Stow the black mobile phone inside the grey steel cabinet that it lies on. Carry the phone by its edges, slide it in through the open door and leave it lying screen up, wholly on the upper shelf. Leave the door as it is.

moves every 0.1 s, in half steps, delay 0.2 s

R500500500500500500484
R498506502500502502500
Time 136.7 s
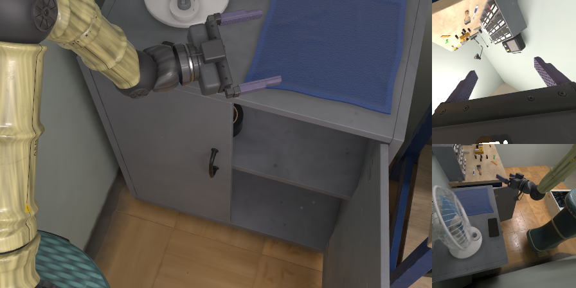C563 R517696395596507528476470592110e439620354

R492514508498502508500
R483530517495504516500
R475546525495506526500
R470556531496508534500
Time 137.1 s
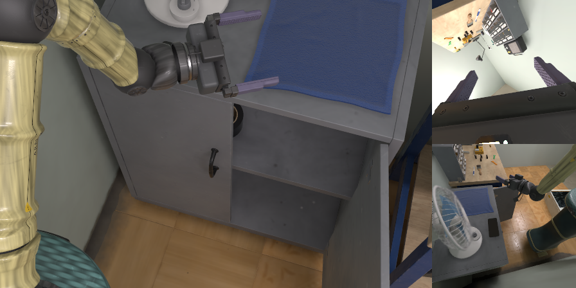C563 R516699397596513525479470593094e438620354

R472556533496508536500
R474554533498506536500
R474554531500504538500
R477550529500504538500
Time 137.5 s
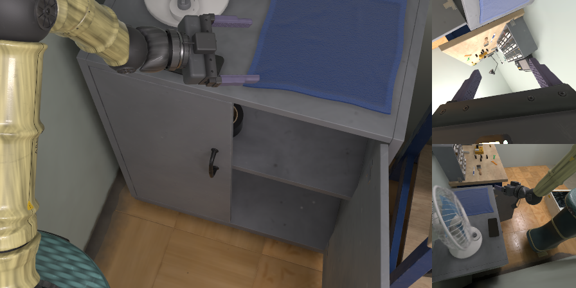C563 R509711404590538519493469595094e438622355

R477548529500504538500
R477546529502502538500
R479544529502502536500
R479542527502502536500
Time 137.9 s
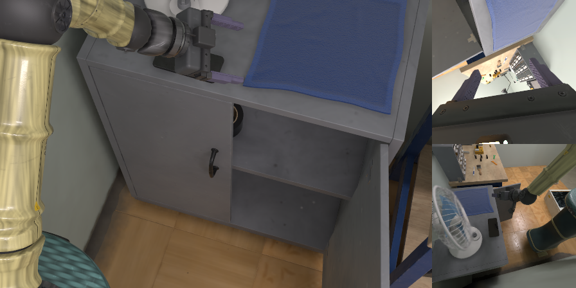C563 R505721410579559517503468595094e442622355

R479540525502502538500
R479538525504500538500
R479536523504500536500
R479536523502500536500
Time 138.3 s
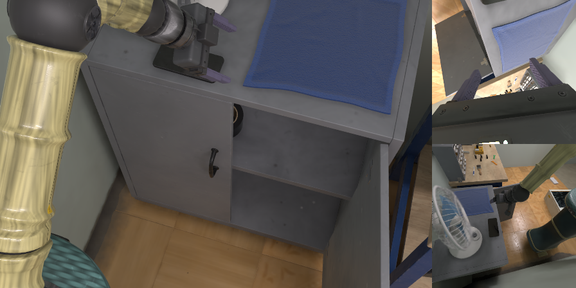C563 R499731416557580517515469594094e452625355

R479534523502500538500
R481534521502500538500
R481530521504500538500
R479530521504498536500
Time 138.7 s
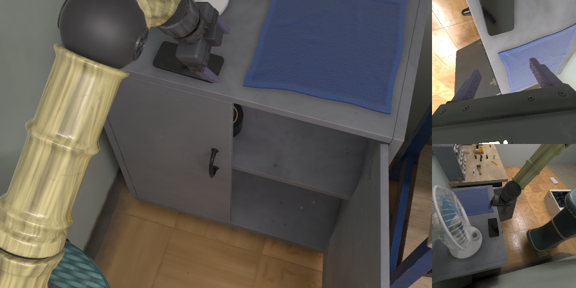C563 R495738421536592518522473594094e463629353

R479528521504498536500
R479526521504498538500
R479524519502498538500
R479524519502498538500
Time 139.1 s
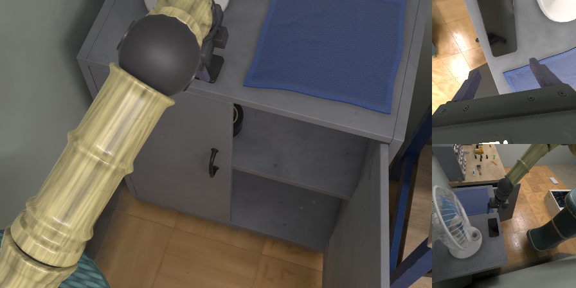C563 R490745426505598521529478593094e482642349

R479522519504498536500
R479520517504498536500
R479518515502498538500
R479518515502498538500
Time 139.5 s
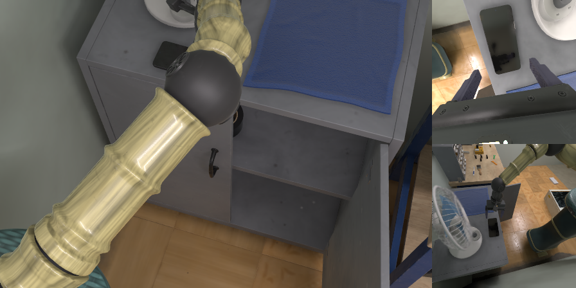C563 R486749430481596523533484593094e491653348

R481518517504498536500
R479516517504496536500
R479512515502496536500
R481510513502496534500
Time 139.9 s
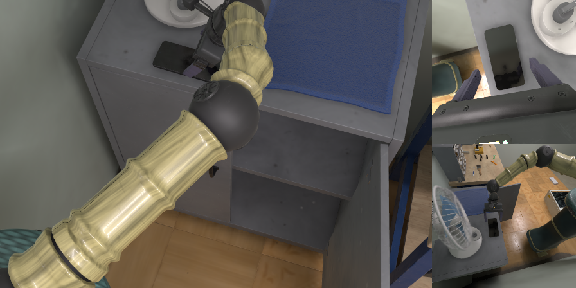C563 R481753434452584524534493594094e498674347

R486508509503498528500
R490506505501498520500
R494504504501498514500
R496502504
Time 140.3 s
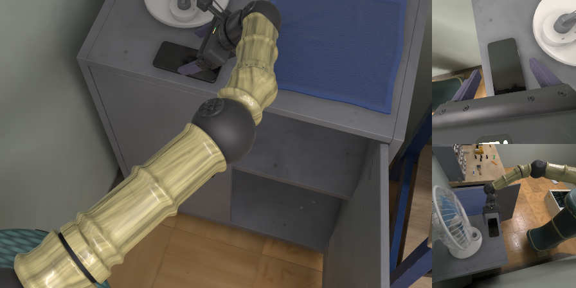C563 R478755435436573524534499594094e497686349

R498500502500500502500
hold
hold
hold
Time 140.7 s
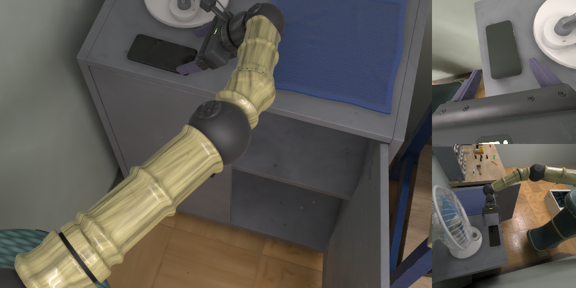C563 R477755436432570524533500594094e495690351

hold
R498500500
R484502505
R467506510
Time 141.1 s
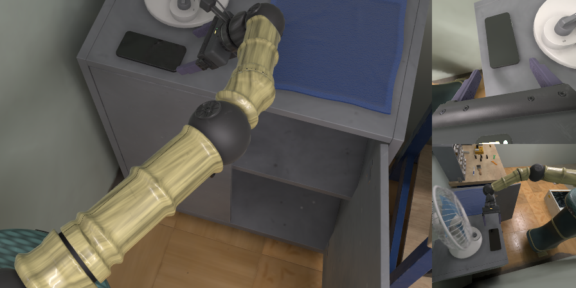C563 R477755436432570524533500594094e495690351

R447510517
R433514523e485506515
R427514524
R433512523
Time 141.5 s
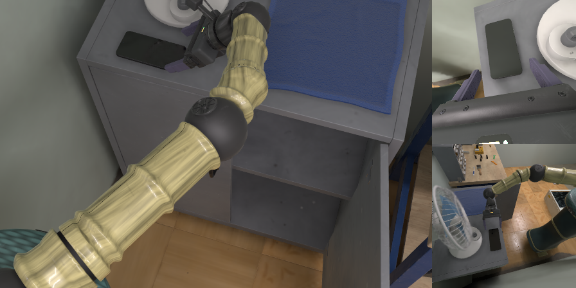C563 R467758440432570523533500594094e493690353

R449508517
R467506510
R486502505
hold
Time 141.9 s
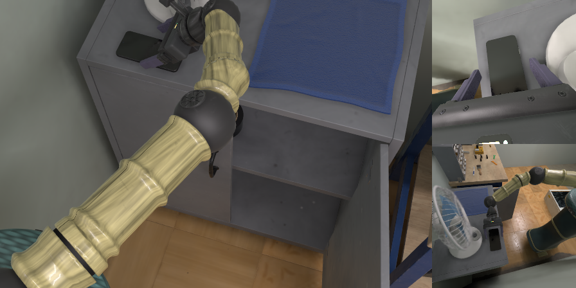C563 R455760444432570523533500594094e489691357

hold
R500500498
R500504500
R502508500
R502508500
